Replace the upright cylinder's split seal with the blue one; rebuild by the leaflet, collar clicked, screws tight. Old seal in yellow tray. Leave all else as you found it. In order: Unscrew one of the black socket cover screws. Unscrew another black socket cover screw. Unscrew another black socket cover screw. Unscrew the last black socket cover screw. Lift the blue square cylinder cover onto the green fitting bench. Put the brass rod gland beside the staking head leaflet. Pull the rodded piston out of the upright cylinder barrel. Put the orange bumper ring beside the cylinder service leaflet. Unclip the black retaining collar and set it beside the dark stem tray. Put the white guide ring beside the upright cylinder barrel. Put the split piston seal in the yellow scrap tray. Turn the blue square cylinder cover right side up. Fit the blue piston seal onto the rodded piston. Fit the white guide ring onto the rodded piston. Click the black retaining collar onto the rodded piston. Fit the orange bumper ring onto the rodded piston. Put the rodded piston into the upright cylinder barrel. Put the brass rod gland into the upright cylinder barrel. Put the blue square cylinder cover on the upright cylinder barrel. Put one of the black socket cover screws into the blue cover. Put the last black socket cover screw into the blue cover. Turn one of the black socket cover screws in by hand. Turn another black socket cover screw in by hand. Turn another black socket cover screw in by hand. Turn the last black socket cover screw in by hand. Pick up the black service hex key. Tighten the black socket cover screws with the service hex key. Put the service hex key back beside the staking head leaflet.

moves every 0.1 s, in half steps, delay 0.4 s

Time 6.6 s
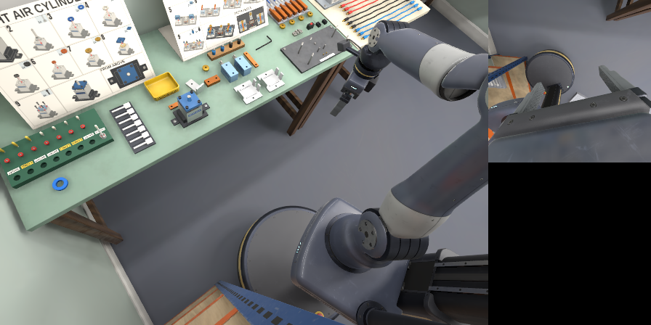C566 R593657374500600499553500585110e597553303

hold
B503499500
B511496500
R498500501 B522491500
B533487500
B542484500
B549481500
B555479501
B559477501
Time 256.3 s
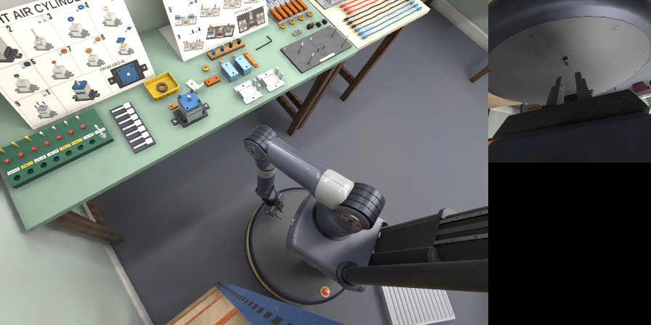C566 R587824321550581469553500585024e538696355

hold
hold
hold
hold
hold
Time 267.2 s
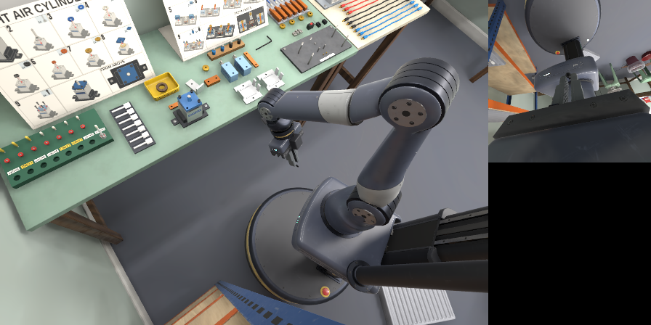C566 R564688335547581465560500580009e581577321

R500460500e500460500
R500460500e500460500
R502460499e500460500
R503460501e500460500
R503466501e497462502
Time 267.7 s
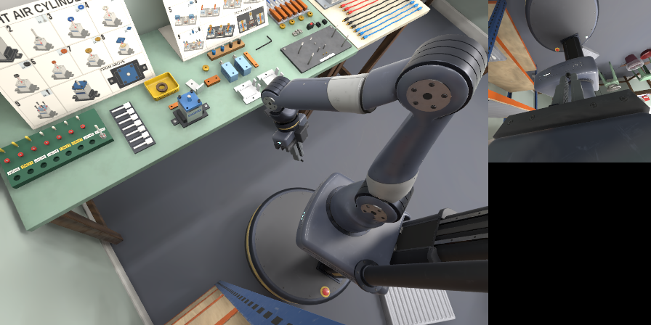C566 R564677335547581465560500580009e581566321

R500476500e492468505
R500488500e493482504
hold
hold
hold
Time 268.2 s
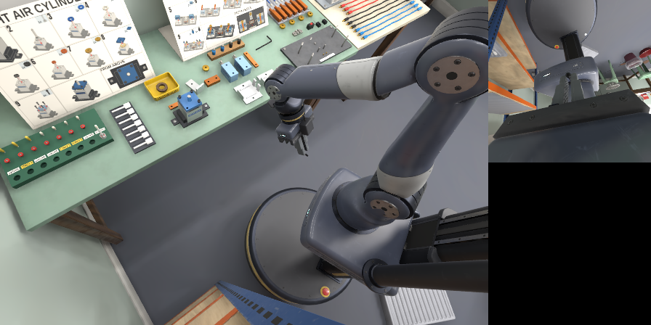C566 R564668335547581465560500580009e580556321

hold
hold
B505500500
B515500500
B528500500
B540499500
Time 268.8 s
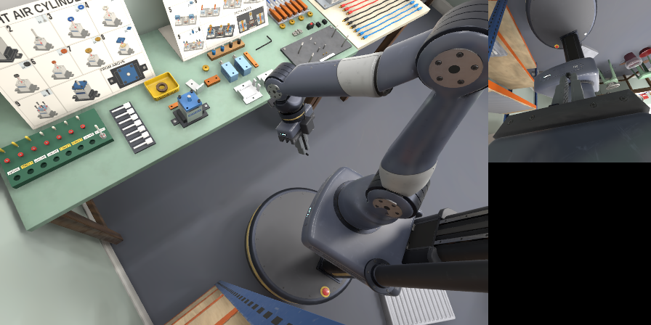C566 R564667335547581465560500580009e580556322

B549499500
B556499499
B562499499
B565499500
B564499500
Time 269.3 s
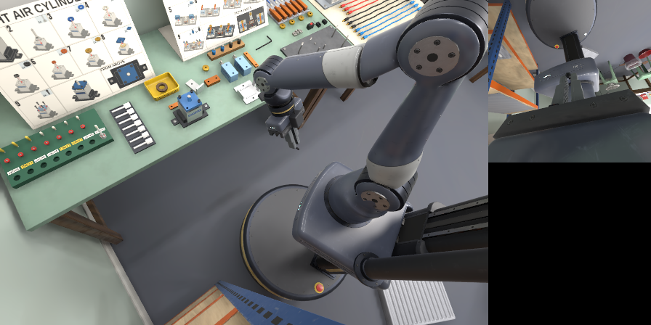C566 R553667342547581465560500580009e566556330

B560499500
B554499500
B546500500
B536500499
B525500499
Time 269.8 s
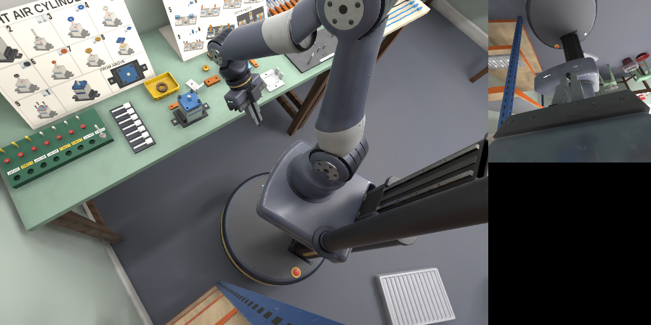C566 R524667361547581465560500580009e538556349

B512500500
hold
hold
hold
hold
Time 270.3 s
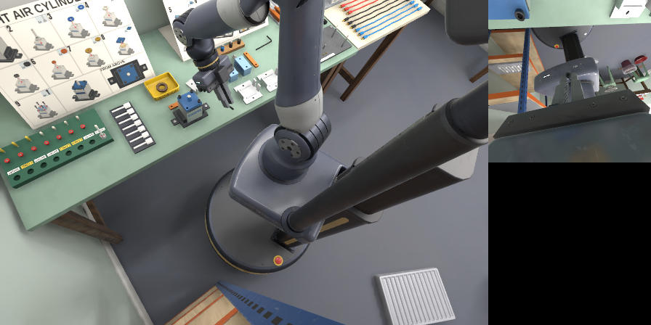C566 R507667371547581464560500580009e523555358

hold
R497498499504504500500
R493498497510508501500
R486498493517516501500
R479498490526524500500
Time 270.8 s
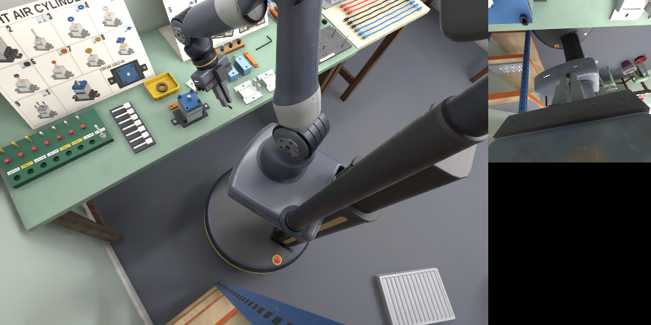C566 R507667371547581465560500580009e523556358

R472498490531528499500
R472498490533532500500
R471498492536534500500
R471498492536532500500
R470498494536532500500
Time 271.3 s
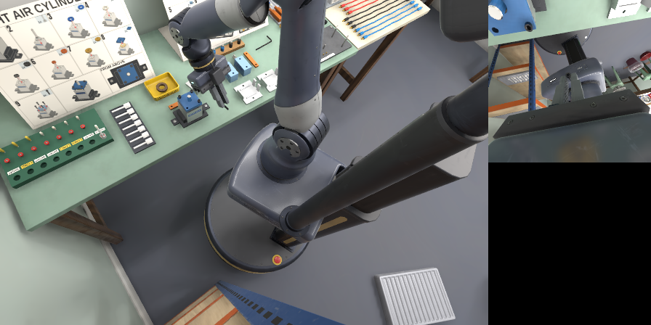C566 R503667370543586472571488570009e525554353

R472498494534532502500
R473498496534534502500
R473500499536534500500
R472500501536532500500
R475500502535532499500
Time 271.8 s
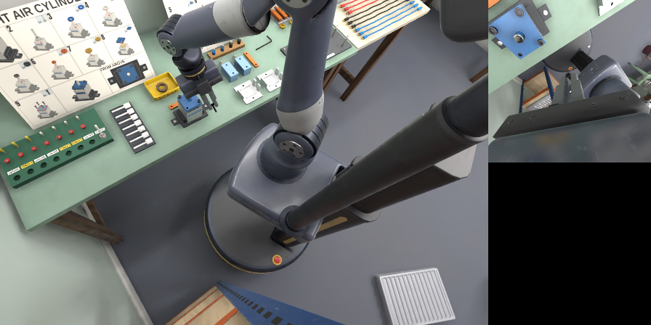C566 R495667368537592490587469538009e527552347

R476500504535534499500
R473500506536534500500
R471502507536532500500
R470502510536532500500
R470504510536532500500
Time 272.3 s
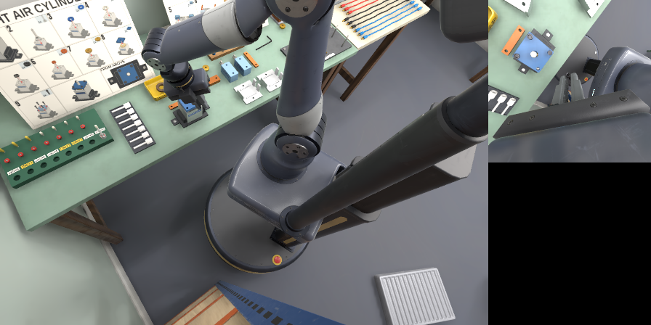C566 R488667367538592510593462498009e522553344

R470504510536532500500
R475506509535532499500
R478508510535534499500
R484508508536534500500
R489510505536532500500
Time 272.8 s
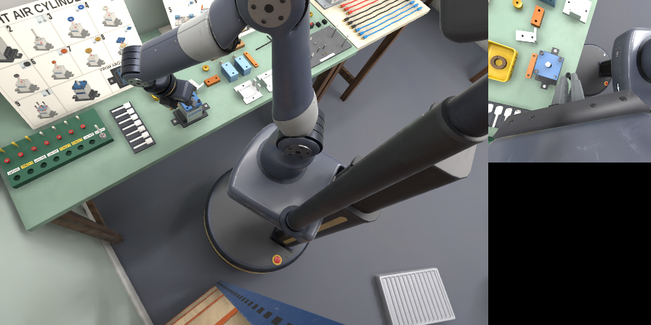C566 R479668369543586528586470459009e511558342

R497514507533528500500
R504516509529526500500
R507514510522518500500
R506510506512510500500
R505504504504506500500
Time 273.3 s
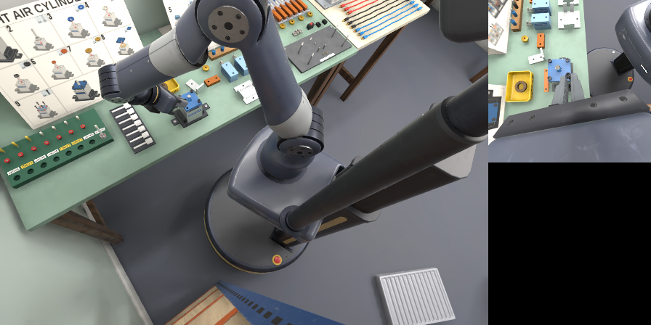C566 R474670371554574540568489428009e499565341

R504502502
hold
hold
hold
hold
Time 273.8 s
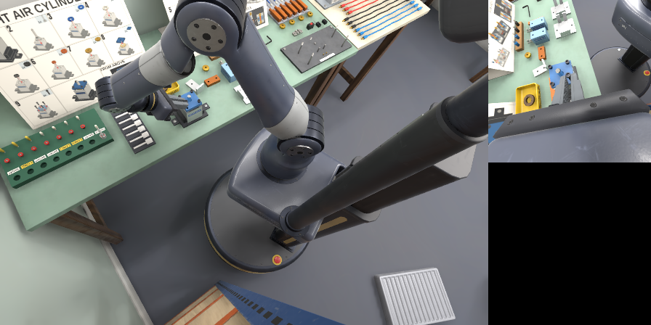C566 R475673373560568542558499419009e494569342

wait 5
R504498502
hold
hold
hold
R503500501
R503504501
R501506502
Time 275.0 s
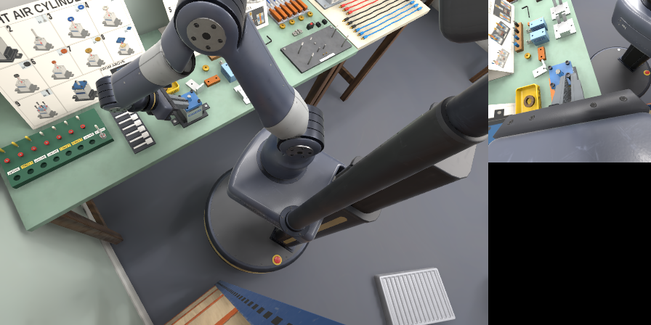C566 R475673373560568542558499419009e495568342

R501506502
R503506501
R503504501
R503504501
hold
R501502502
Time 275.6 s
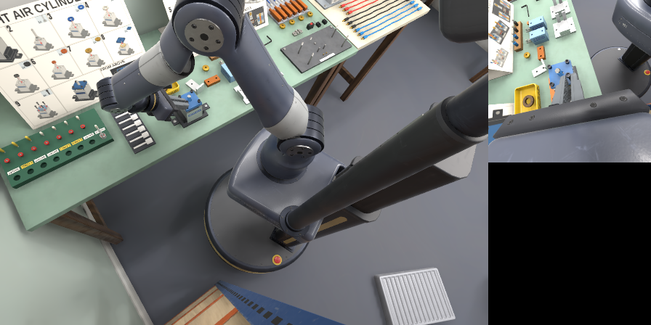C566 R475675373560568542558499419009e494569342

R500504500
R502506499
R503506501
R503506501
R501508502
